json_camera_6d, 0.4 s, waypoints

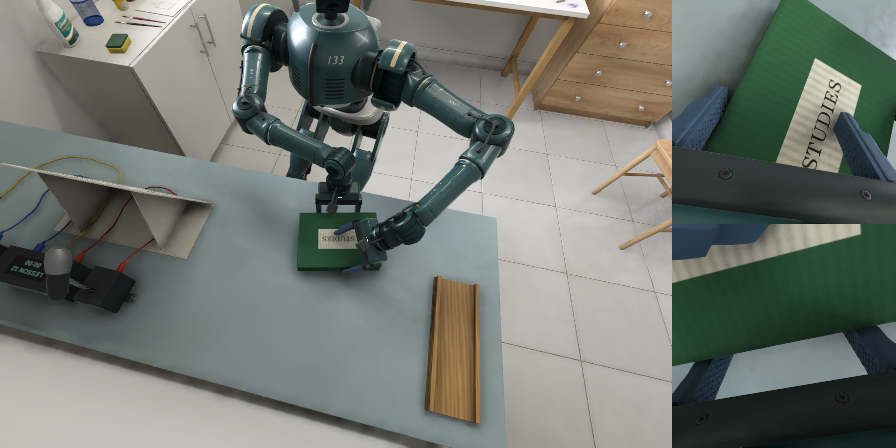R 6 -29 903, -2 57 82, -100 0 -2, 99. L 20 75 820, -69 31 65, -21 -95 23, 99. Base. Camera 790, 2 -50 -87
{"right": {"position": [0.006, -0.029, 0.903], "rotation": [0.013, 0.819, -0.574, -1.000, 0.001, -0.021], "gripper": 0.099}, "left": {"position": [0.020, 0.075, 0.820], "rotation": [-0.688, -0.026, -0.725, -0.211, -0.949, 0.234], "gripper": 0.099}, "base": [0.000, 0.000, 0.000]}

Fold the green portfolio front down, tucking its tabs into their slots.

{"right": {"position": [0.006, -0.025, 0.900], "rotation": [0.001, 0.802, -0.597, -1.000, -0.009, -0.014], "gripper": 0.100}, "left": {"position": [0.018, 0.071, 0.834], "rotation": [-0.701, -0.085, -0.708, -0.208, -0.925, 0.317], "gripper": 0.095}, "base": [0.000, 0.000, 0.000]}
